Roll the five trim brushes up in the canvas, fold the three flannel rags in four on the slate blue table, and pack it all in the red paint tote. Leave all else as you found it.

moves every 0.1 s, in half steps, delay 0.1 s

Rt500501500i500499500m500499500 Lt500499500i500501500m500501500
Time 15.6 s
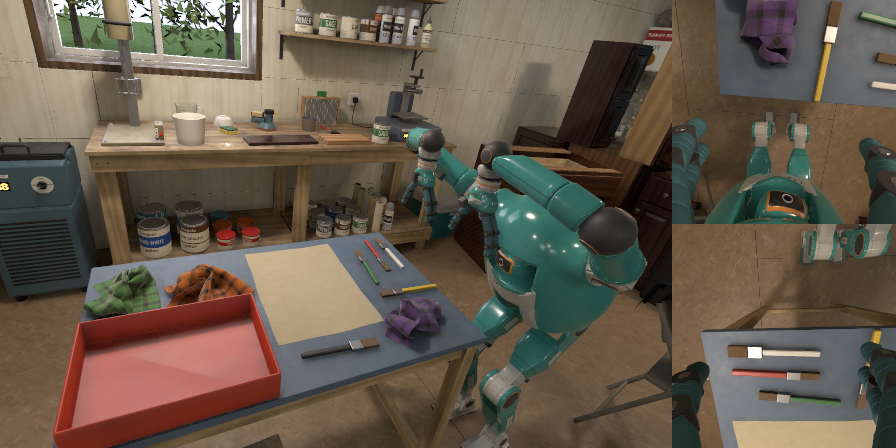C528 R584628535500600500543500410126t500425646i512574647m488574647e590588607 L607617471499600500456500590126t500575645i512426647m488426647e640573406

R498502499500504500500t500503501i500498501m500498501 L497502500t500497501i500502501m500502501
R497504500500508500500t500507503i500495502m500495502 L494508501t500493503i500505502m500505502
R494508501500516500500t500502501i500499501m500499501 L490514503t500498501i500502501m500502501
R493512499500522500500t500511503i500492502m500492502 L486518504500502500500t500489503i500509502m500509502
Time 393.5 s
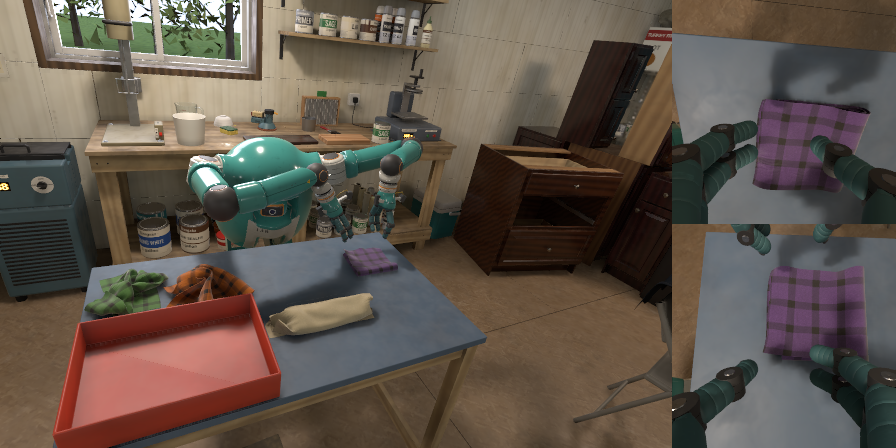C528 R521650522544589514543493410044t500468646i512530647m488530647e437608469 L555650535499600490543492410045t500532646i512469647m488470647e585596608

R494484498499500504500 L502484501
hold
hold
hold
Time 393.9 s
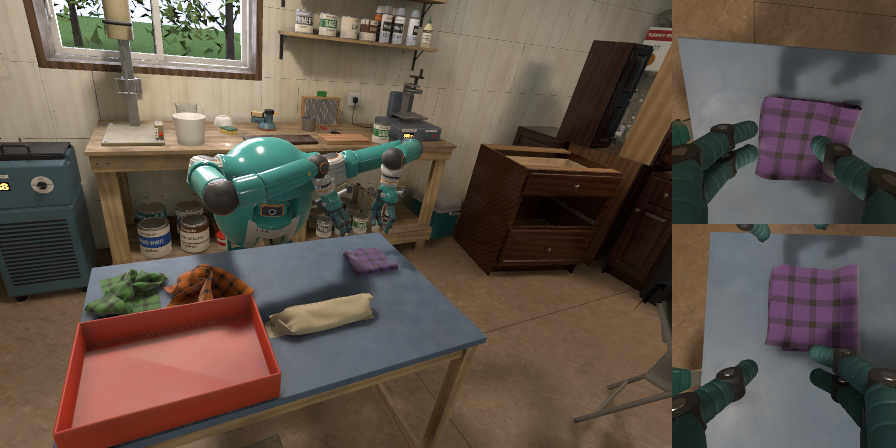C528 R520645522541590513544493410044t500468646i512530647m488530647e437605470 L556646535498600491543492410045t500532646i512469647m488470647e585596608

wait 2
B500499500
B500496500
B500491500
B500485500
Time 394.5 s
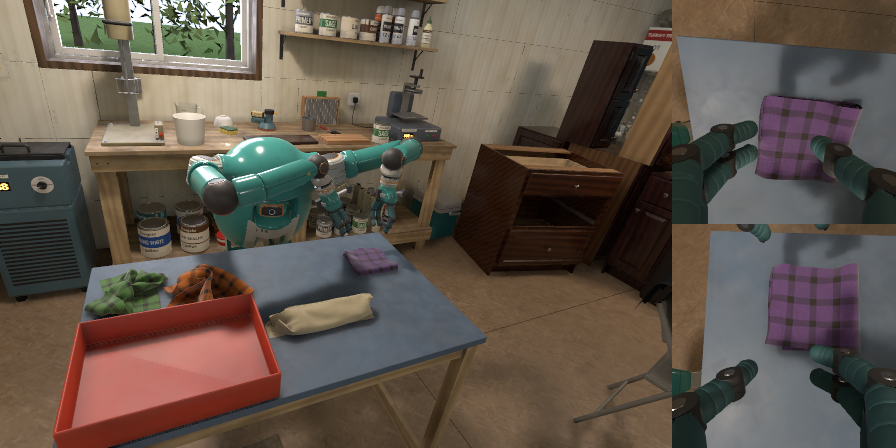C528 R519645521541590513544493410044t500468646i512530647m488530647e436605469 L554646535498600491543492410045t500532646i512469647m488470647e584596607

B500480500
B500476500
B500473500
B500470500
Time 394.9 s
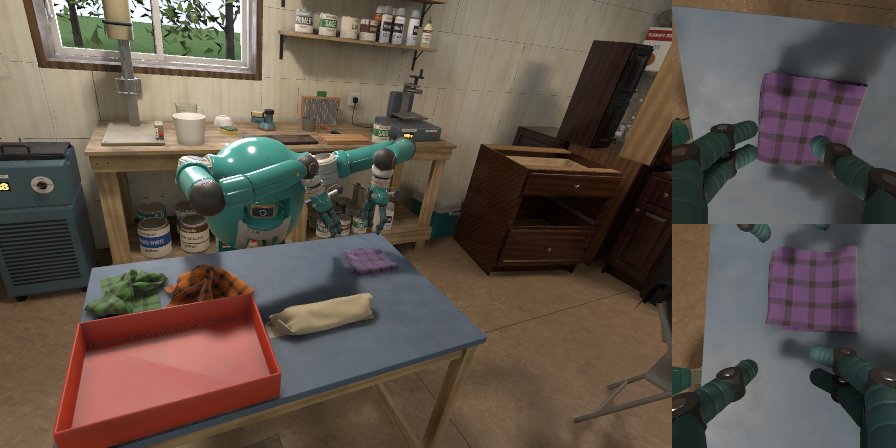C528 R511645518541590513544493410044t500468646i512530647m488530647e429605466 L547646531498600491543492410045t500532646i512469647m488470647e577596605

B500467500
B500465500
B500464500
B500463500
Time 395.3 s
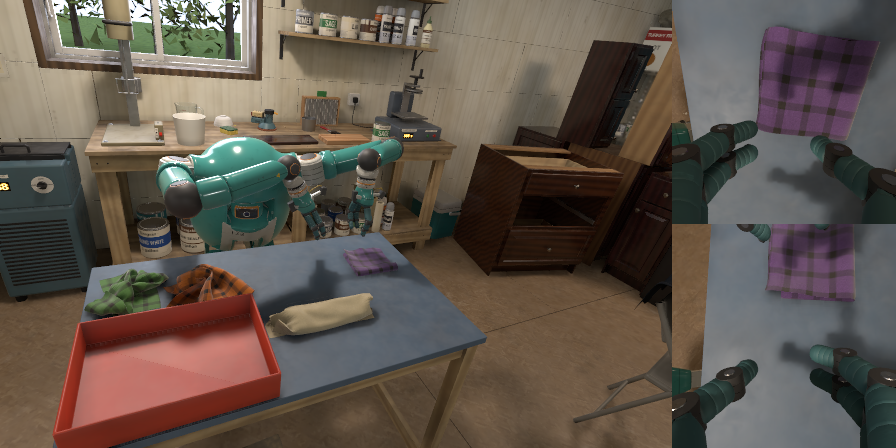C528 R497645512541590513544493410044t500468646i512530647m488530647e417605461 L533646525498600491543492410045t500532646i512469647m488470647e564596599

B500463500
B500464500
B500465500
B500466500
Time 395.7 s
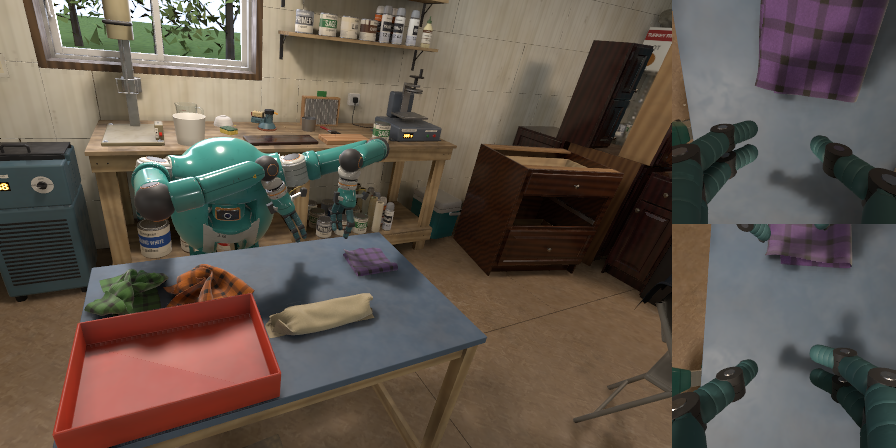C528 R483645505541590513544493410044t500468646i512530647m488530647e402605454 L519646519499600491543492410045t500532646i512469647m488470647e550596592

B500469500
B500473500
B500476500
B500480500
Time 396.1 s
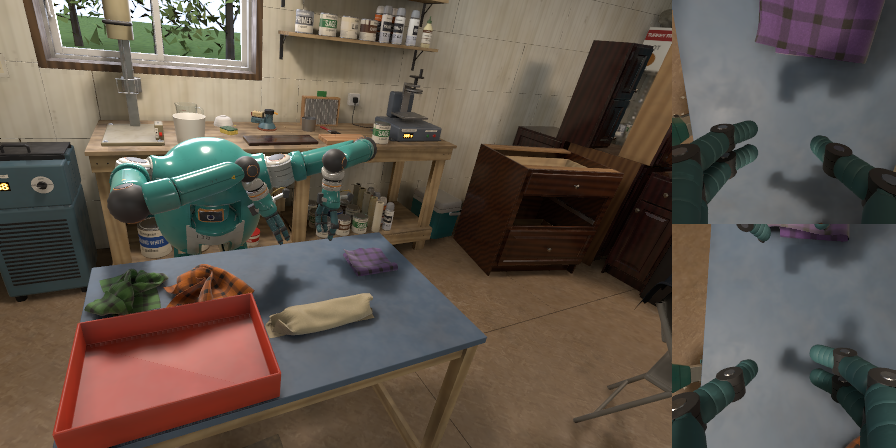C528 R470645499541590513544493410044t500468646i512530647m488530647e387605448 L506646513499600491543492410045t500532646i512469647m488470647e535596586

B500485500
B500490500
B500494500
hold
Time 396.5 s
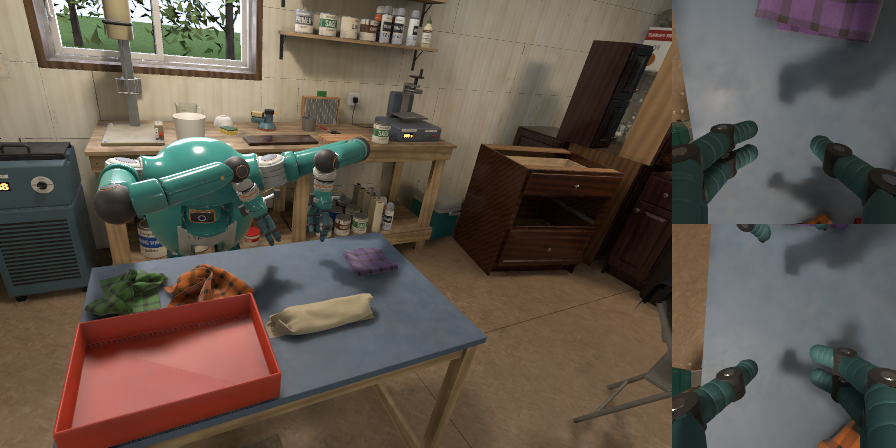C528 R465645497541590513544493410044t500468646i512530647m488530647e383605446 L501646511499600491543492410045t500532646i512469647m488470647e531596584

hold
hold
R498498493498494503500 L497498498499500502500
R491494485495488506500i500501500m500501500 L492496494498500503500t500501500i500499500m500499500
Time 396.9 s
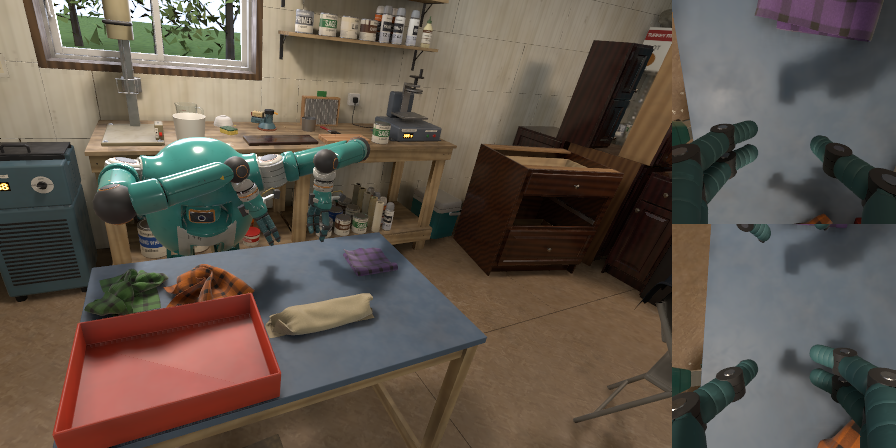C528 R465645497541590513544493411044t500468646i512530647m488530647e383605446 L501646511498600491543492410045t500532646i512469647m488470647e531596584

R487490474490480510500 L489494489496500505500
R485488468486474512500t500499500 L487492487496500505500
R483486466486472514500 L486492486497502508500m500499500
R483486466486472514500t500499500i500501500m500501500 L484492485497502508500t500501500i500499500m500498500
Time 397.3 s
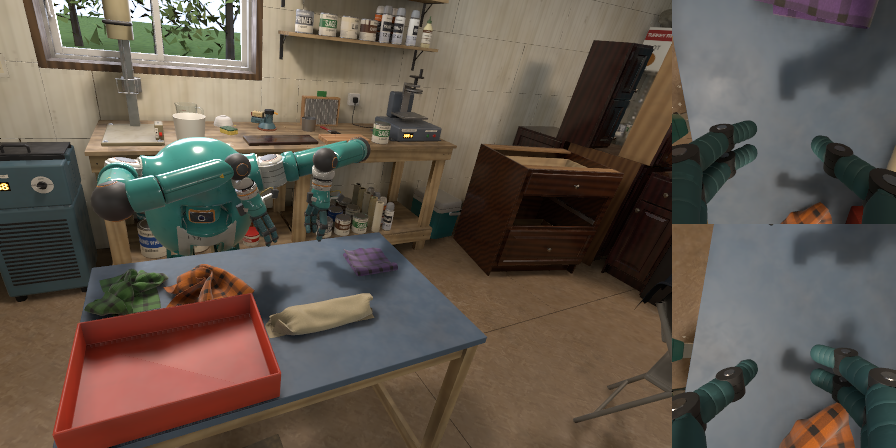C528 R462643490530595511561490421046t500468646i512531647m488531647e382602446 L498644508494599488543491410047t500533646i512469647m488469647e531596582

R483486466486472514500 L484492485495500506500
R482488465486472514500t500499500i500501500m500501500 L486492486495500506500t500502500i500498500
R483488466484472513500 L486492486495502506500t500501500
R483488466484472513500t500499500i500501500m500501500 L486492486495502506500t500501500m500499500
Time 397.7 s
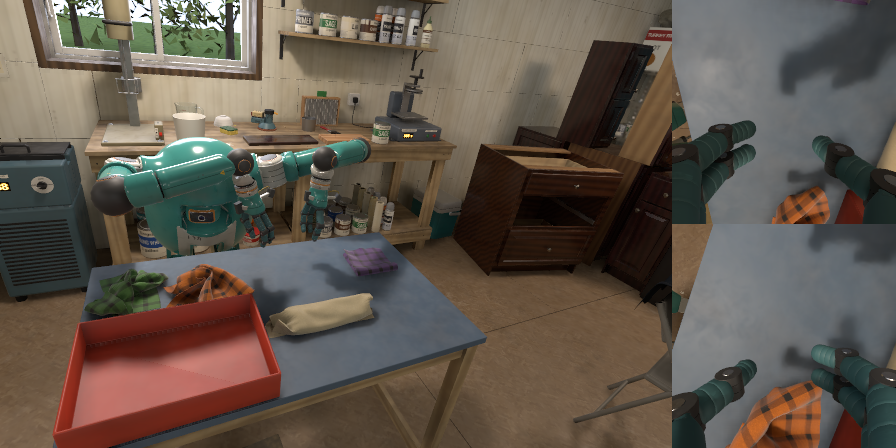C528 R458641484520598507575489435047t500467646i512532647m488532647e382600446 L495643505490598485543491410049t500534646i512468647m488467647e531596581

R483488466486472514500 L484492485495500506500t500501500
R483490466486472514500t500499500i500501500m500501500 L484492485497500508500i500499500m500498500
R482492468484472513500 L486492486497500508500t500501500m500499500
R482494468486472512500 L486492486495500506500t500502500i500498500m500499500
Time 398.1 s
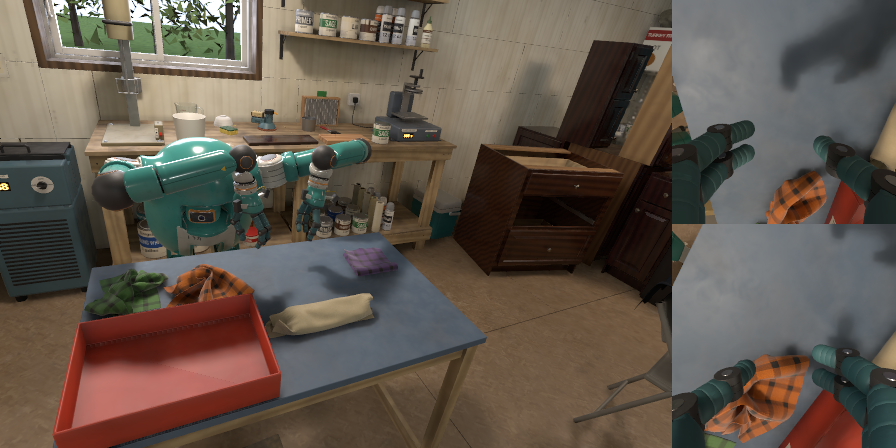C528 R455638476510600499588491453049t500466646i512532647m488532647e383597447 L492641502485597482543490410051t500534646i512467647m488466647e532595578

R480496467489470511500 L484492488495502506500t500501500m500499500
R480498464494468508500e484492495 L483492486495502506500t500502500
R480500461498468506500e473500489 L484492485495500506500t500501500m500499500
R477502461502468504500e473510486 L486492486495500506500t500501500i500499500m500498500
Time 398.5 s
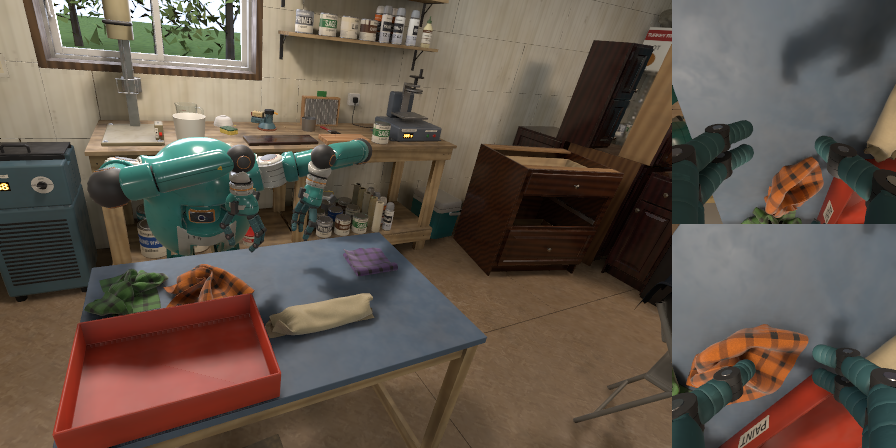C528 R450638468504600493597495476049t500466646i512533647m488532646e381595447 L488639499480596478543488410054t500536646i512465647m488466647e532595577

R477506461503466502500e467502487 L486492486497502508500t500501500
R477506461503466502500e465492490 L484490485494502508500i500498500
R477508461502466504500e467500490 L484492485495500506500t500501500
R477510461502466504500e473510489 L486492486495500506500t500501500m500499500
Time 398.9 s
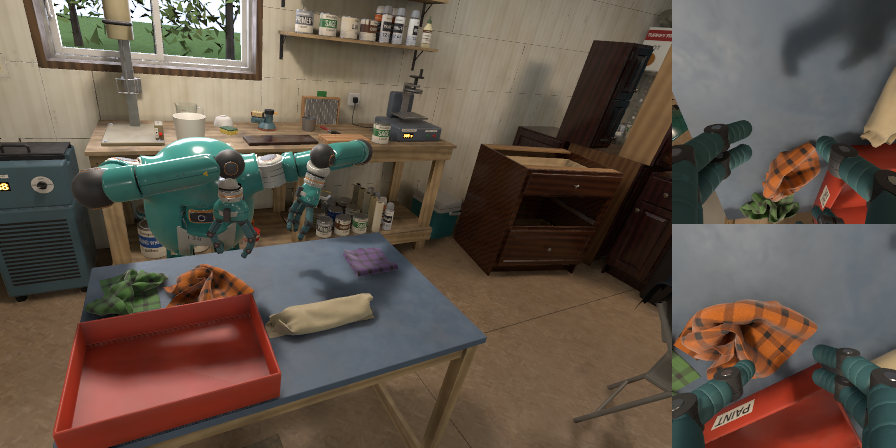C528 R445639460503600496600497500049t500466646i512533647m488533646e374595444 L485637495475594475542487410056t500537645i512464647m488464647e532595575

R475508460503466502500e473512489 L487492484495500506500t500501500
R474510462503466502500 L486492486497500508500t500502500i500499500m500498500
R477510461503466502500 L483492486497502508500
R479508463503466502500 L486492486495502506500i500499500
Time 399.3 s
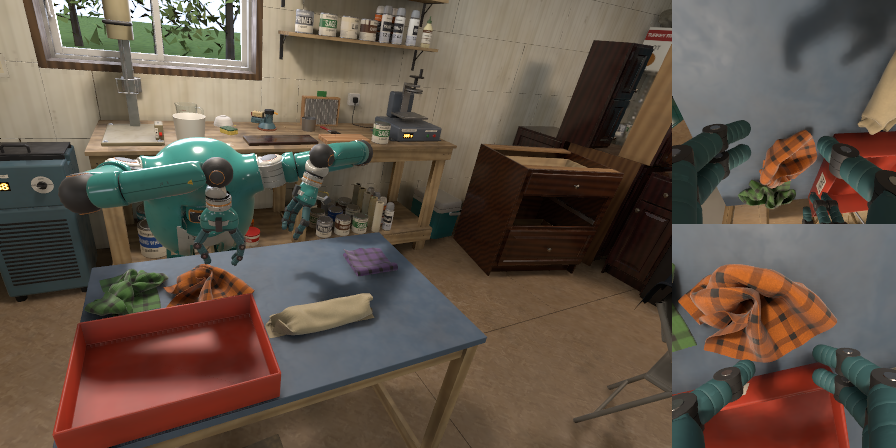C528 R439641450501600499596499529049t500466646i512533647m488533646e367599441 L481635492470591472543487411058t500538645i512463647m488463646e532595572

R481508470502472504500 L489494489496500505500i500499500
R486506479500480503500 L492496491496500505500
L495498496
R498500496500498500500
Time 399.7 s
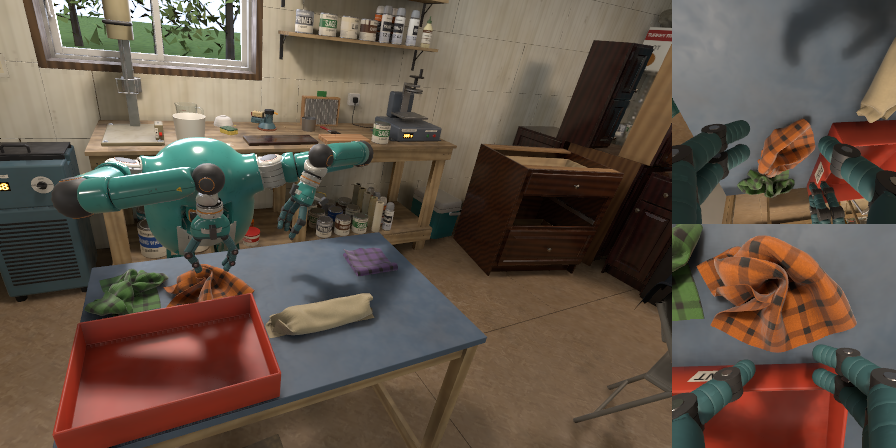C528 R436642445500600500590500543049t500466646i512533647m488533646e364600440 L479634490467590470543486411059t500539645i512463647m488462646e532595571

hold
R500500500
R502502501
R502508501500498500500
R503518500500494500500t500501500i500499500
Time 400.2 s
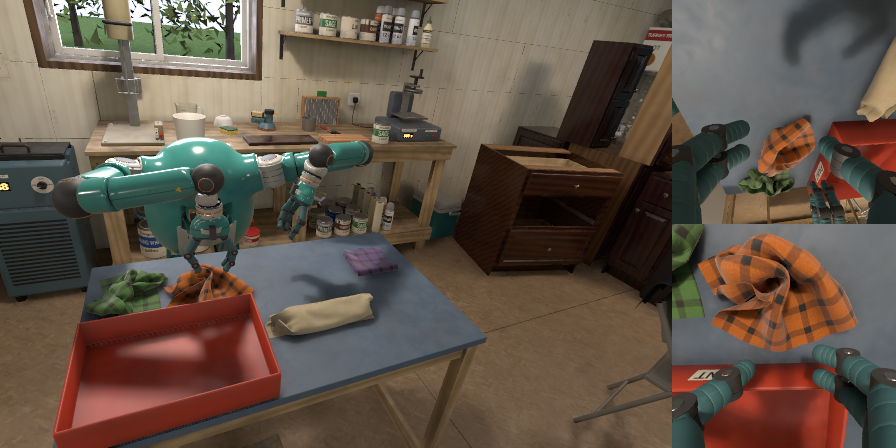C528 R437643446500600500590500544049t500466646i512533647m488533646e364601440 L479634490467590470543486411059t500539645i512463647m488462646e532595571

R503530500500490500500t500505499i500497499m500497499
R504538501500488500500t500503500i500497500m500497500
R506540502500488500500t500506499i500495500m500495500
R506540502500488500500t500502500i500498500m500498500
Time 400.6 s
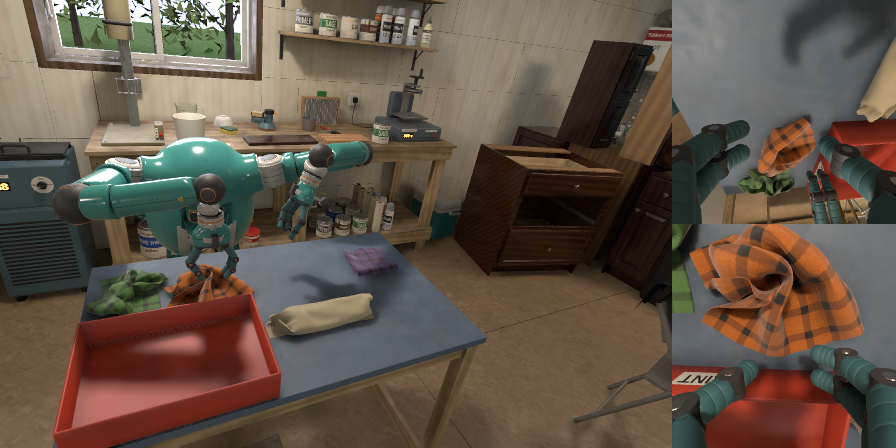C528 R437649446500600500587500550043t500470645i512530646m488530646e364604440 L479634490467590470543486411059t500539645i512463647m488462646e532595571

R506540502500486500500t500504500i500497500m500497500e504516498
R504540501500486500500t500499500i500499500m500499500e501512498
R503540500e497518498
R503540500i500501500
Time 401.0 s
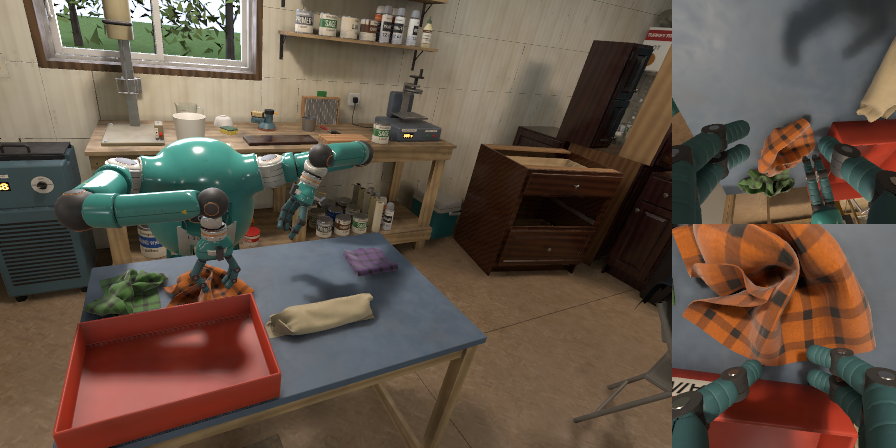C528 R438658446500600500581500558038t500472645i512527646m488528646e365608439 L479634490467590470543486411059t500539645i512463647m488462646e532595571

R501542498
R500540500
R500532500
R500522500
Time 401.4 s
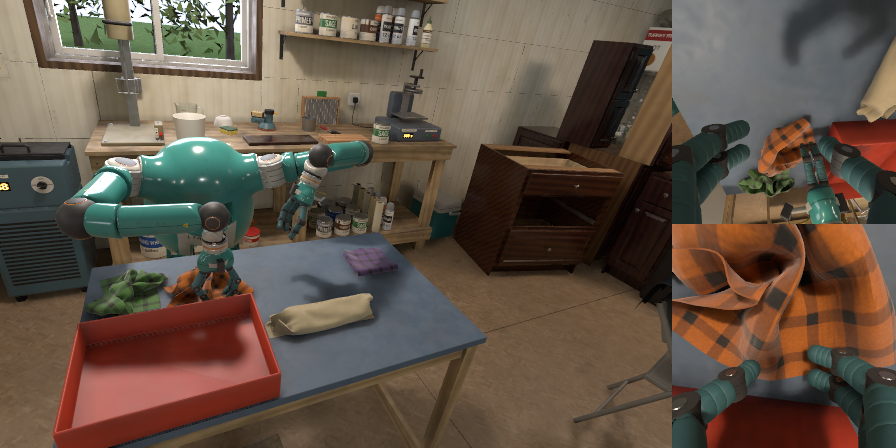C528 R439667446500600500581500558040t500471645i512528646m488528646e365613439 L479634490467590470543486411059t500539645i512463647m488462646e532595571

R500512500
R500504500
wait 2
R500502500
R500504500
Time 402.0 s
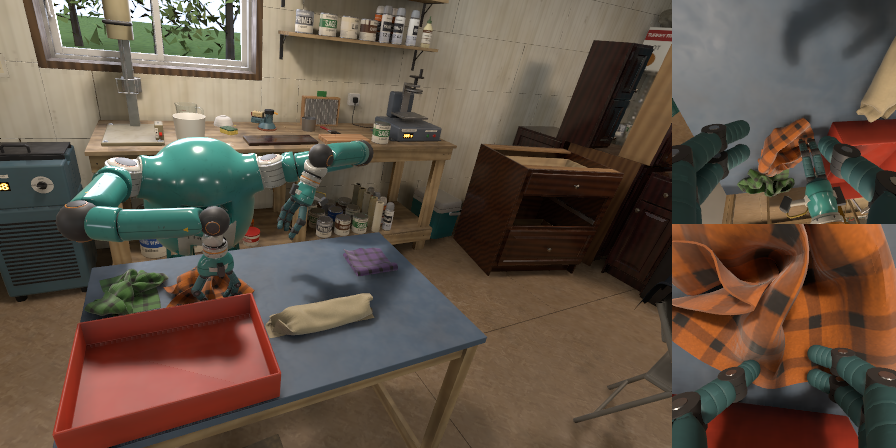C528 R439669446500600500581500558040t500471645i512528646m488528646e365614439 L479634490467590470543486411059t500539645i512463647m488462646e532595571

hold
hold
hold
R500502500
R500504500
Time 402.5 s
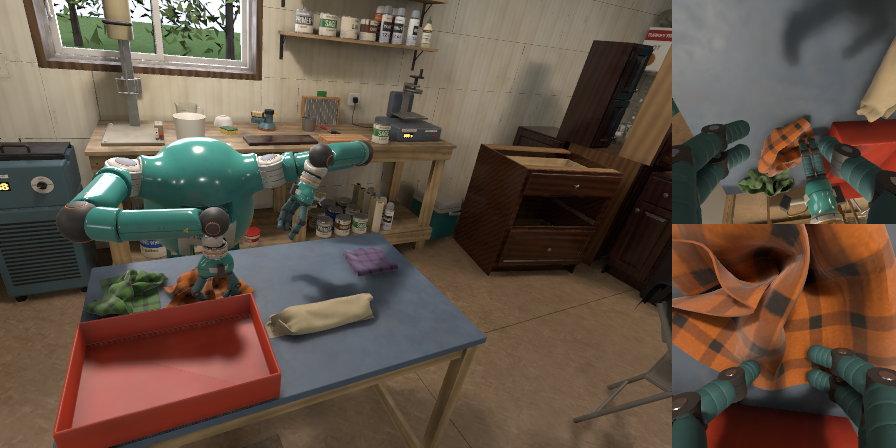C528 R439670446500600500581500558040t500471645i512528646m488528646e365615439 L479634490467590470543486411059t500539645i512463647m488462646e532595571

R500504500
hold
hold
R500502500
R500504500
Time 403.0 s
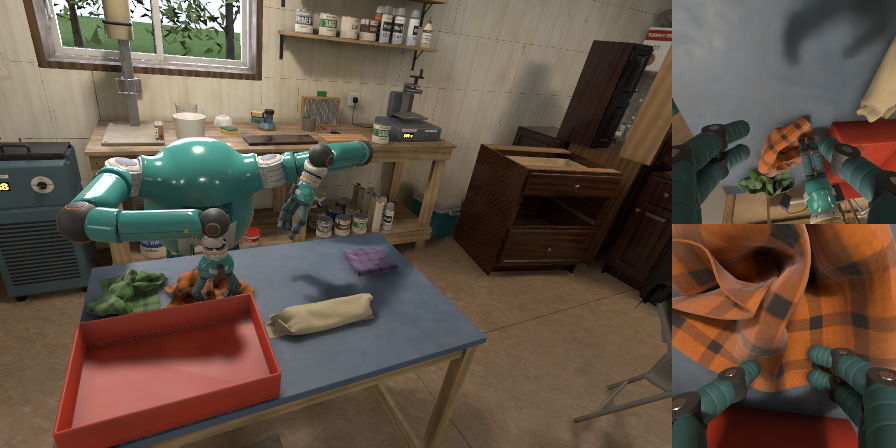C528 R439670446500600500581500558040t500471645i512528646m488528646e365615438 L479634490467590470543486411059t500539645i512463647m488462646e532595571

R500504500
hold
Rm500501501
hold
Rt500503501i500498501m500499501
Rt500507499i500494499m500495499
Rt500517495i500487497m500487497
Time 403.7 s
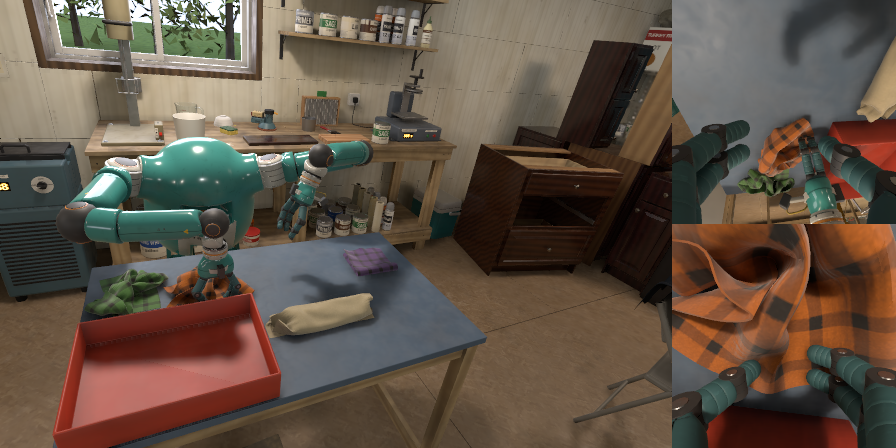C528 R439670446500600500581500558035t500474645i512526646m488526646e365615438 L479634490467590470543486411059t500539645i512463647m488462646e532595571

R498504499t500520493i500483495m500483495
Rt500514495i500488497m500487497
Rt500504500i500495500m500494500
Rt500499502m500499501
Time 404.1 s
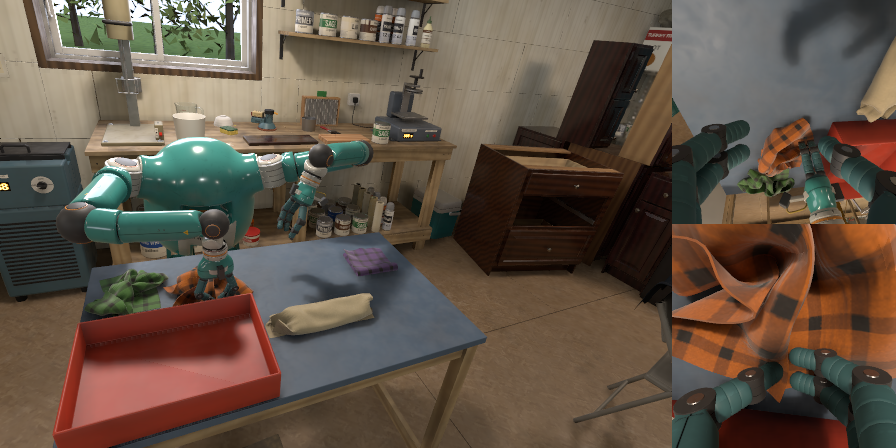C528 R439671446500600500581500558003t500491640i512512643m488511643e365616438 L479634490467590470543486411059t500539645i512463647m488462646e532595571

Rt500495503i500502502m500503502
Rt500492503i500506502m500507502
Rt500489504i500508503m500509503
Ri500507502m500508502
Ri500506502m500507502
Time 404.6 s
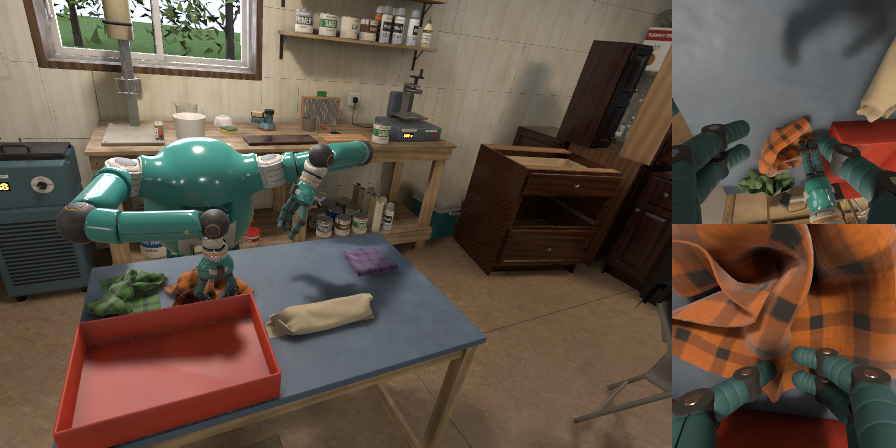C528 R439671446500600500581500558015t500483644i512516645m488515645e365615438 L479634490467590470543486411059t500539645i512463647m488462646e532595571

Rt500499501i500502501m500503502
Rt500505499i500497500m500498500
Rt500510497i500493498m500493498
Rt500513495i500490497m500490497
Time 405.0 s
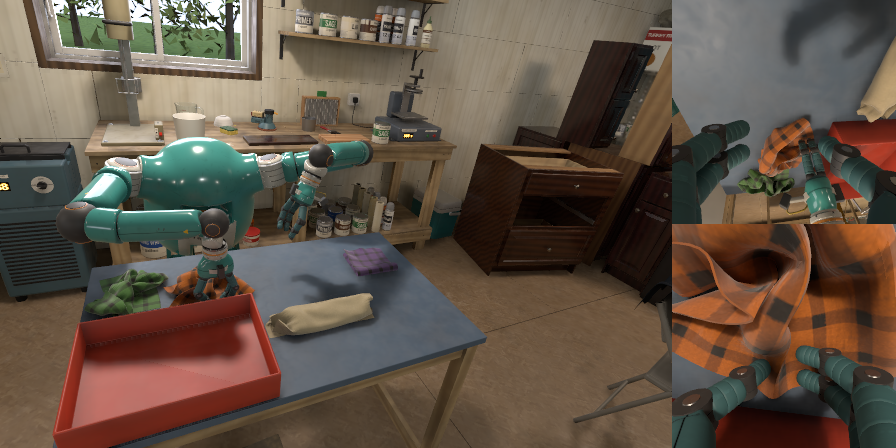C528 R439670446500600500581500558016t500483644i512516646m488517646e365615438 L479634490467590470543486411059t500539645i512463647m488462646e532595571

Rt500511496i500490497m500490497
Rt500509496i500491497m500492497
Rt500508497i500492498m500492498
Rt500509497i500492498
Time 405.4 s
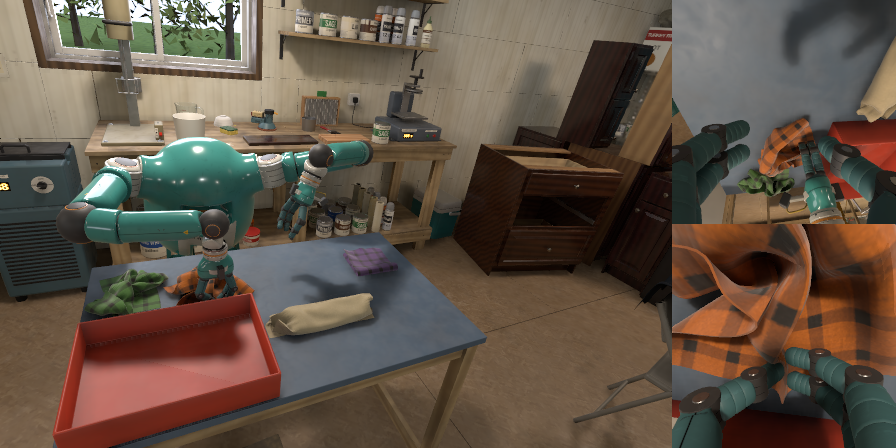C528 R439671446500600500581500558000t500492641i512509644m488509643e365615438 L479634490467590470543486411059t500539645i512463647m488462646e532595571

Rt500511495i500490496m500491497
Rt500514494i500488495m500489496
Rt500515492i500487494m500488495
hold
Ri500486494
hold
hold
Rt500515492
Rm500488495
hold
hold
Rt500516492
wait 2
R500494500i500485494 L501498498
R499486502 L503496500499500504500i500499500
R500478503m500487494 L503494500498498506500
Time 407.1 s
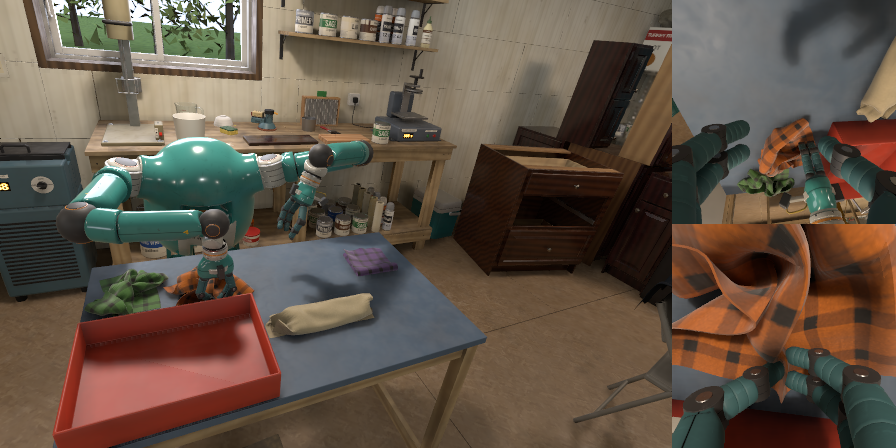C528 R438670446500600500581500558000t500492643i512509645m488507644e365615438 L479634490467589470543486411059t500539645i512463647m488462646e532595572

R500472503i500485493 L503494500497498508500
R500468503t500517491 L503492500498498509500
R498466503 L503492500498498509500t500501500i500499500m500499500
R498464503 L501492498497498508500
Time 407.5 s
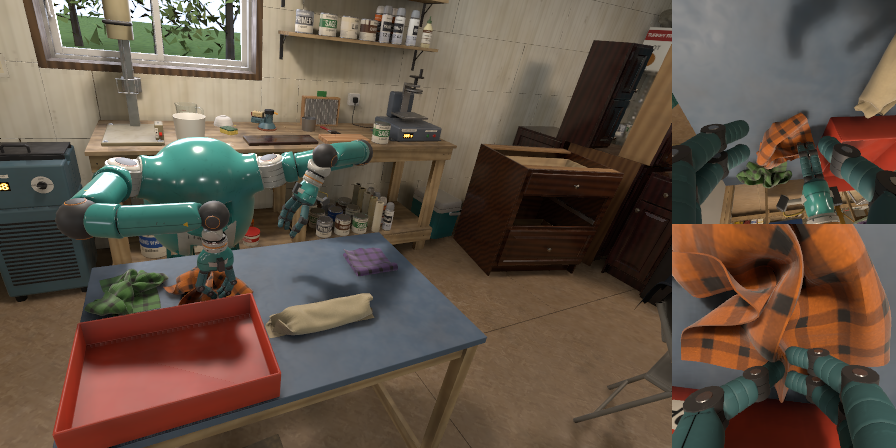C528 R438665446500600500581500558000t500492643i512509646m488507644e365613439 L480632490463587468545487412060t500539645i512462647m488462646e532595574

R499460504500498500500 L502494497497500508500
R499458507500492497500e496476502 L504494498498500509500
R498458509498486496500e489474501 L504492498498498509500t500501500m500499500
R498454509498482493500e493474502 L503492500498498509500
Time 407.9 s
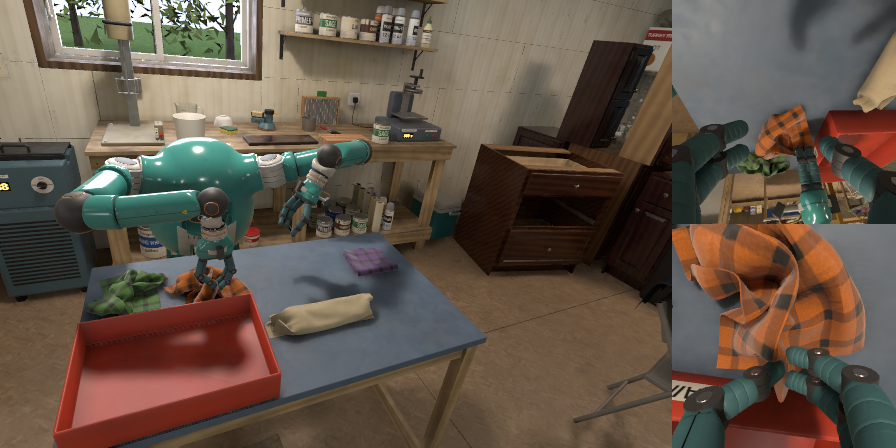C528 R438656447501600500580499560000t500492643i512509646m488507644e365608439 L480631489458584466546488412061t500540645i512461647m488462646e532596576

R499450512498480493500 L503492500497498508500
R499446512498480493500 L503494500497498508500
R499446512498480493500i500485493 L501494498497498508500t500501500i500499500m500499500
R500444513499480492500 L501492498498498509500
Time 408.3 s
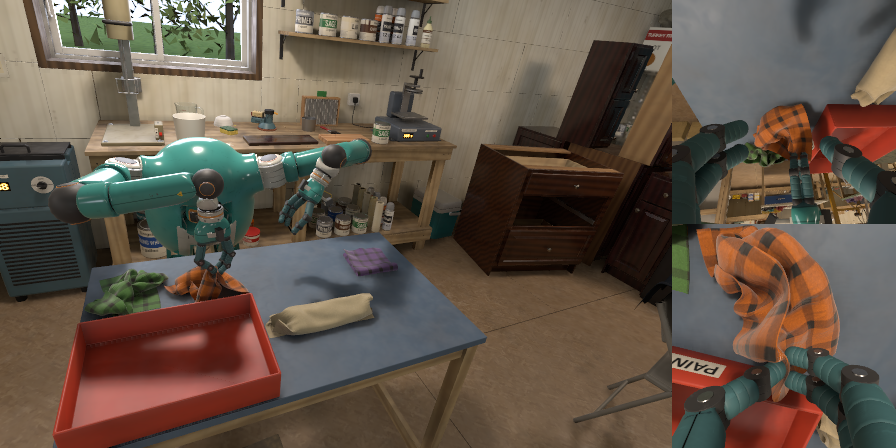C528 R438644450507600498569497572000t500493642i512509645m488507644e362602440 L481629489453580463549489413062t500540645i512461647m488461646e531596579

R499446512499480492500 L503492500498498509500
R499446512498480493500 L503492500498498509500
R500446510498482493500i500485493 L504494498497498508500t500501500i500499500m500499500
R503446510498482493500 L504494498495500509500
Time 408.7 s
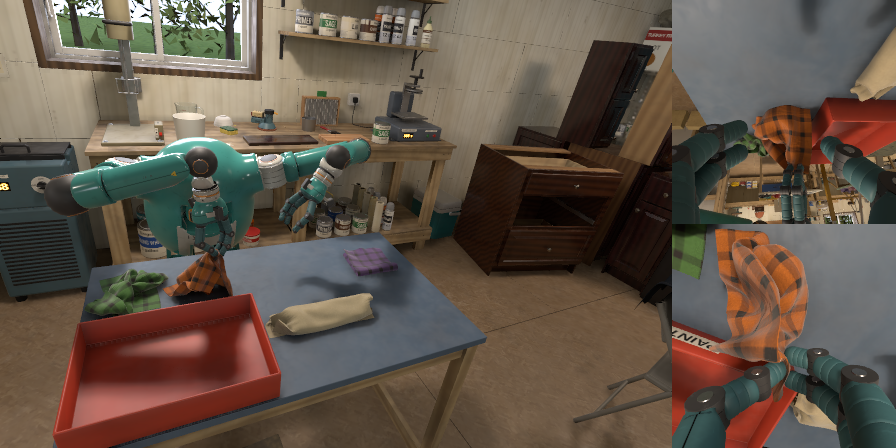C528 R438634452512599498559494581000t500493642i512508645m488507644e361598440 L481627488449577461550490414063t500541645i512461647m488461646e531596581

R504446508498480493500e497472508 L503492500497498508500
R502454507498478493500 L501492498498498509500
R502462504497476490500m500487494 L501492498498498509500i500499500m500499500
R504468501497474490500 L503494500498498509500
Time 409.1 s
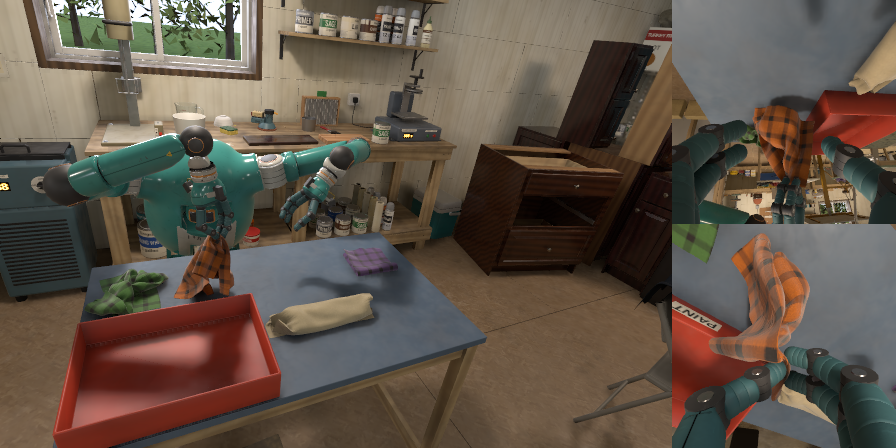C528 R438622454518598499546493589000t500493642i512508645m488507644e361593442 L482625488445572459552491415064t500541645i512460647m488460646e531596583

R506468499496474492500 L503492500497498508500
R504468501496474492500 L503492500497498508500
R504468501496474492500 L503494500497500508500t500501500i500499500m500499500
R506468499496474492500 L502494497498500509500
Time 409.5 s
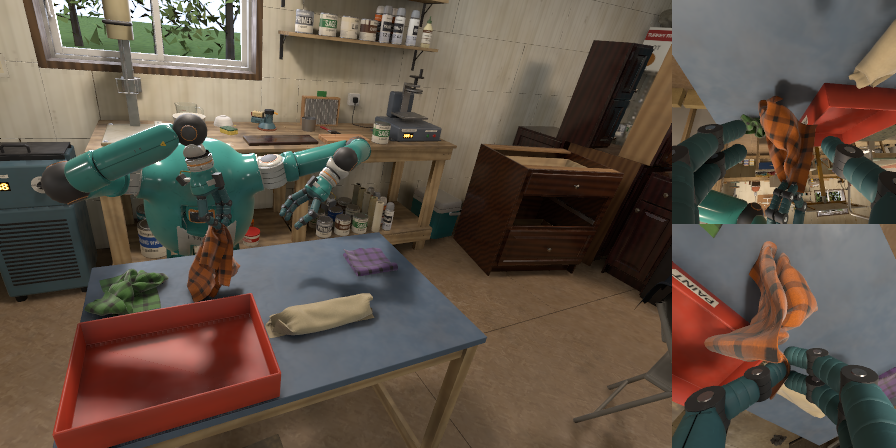C528 R440614454526597501525493597000t500493642i512508645m488507644e360592442 L482623488441568456554493416065t500541645i512460646m488460646e530596585

R507468501497474490500 L502494497498498509500
R507468501497474490500 L503494500497498508500
R506468499496476492500 L503492500495498509500t500501500i500499500m500499500
R506468499496476492500 L503492500498498509500
